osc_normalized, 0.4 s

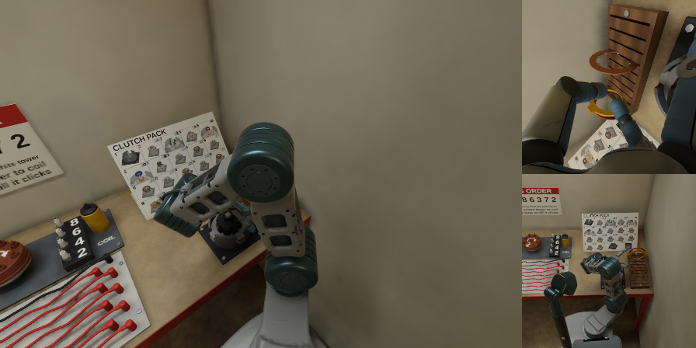R 446 -220 1032, 20 -77 -60, 69 55 -48, 13, tips 0 -16 157, 124 0 138, 0 16 158, -124 0 138. Base. Camera 4 106 1562, 57 -51 -64, -66 -75 0

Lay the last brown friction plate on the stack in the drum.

[0.009, -0.251, 0.037, 0.086, -0.261, -0.357, 0.84, 0.000, 0.000, 0.000, 0.000, 0.000, 0.000, 0.000, 0.000, 0.000, 0.000, 0.000, 0.000, 0.000, 0.000, 0.000]
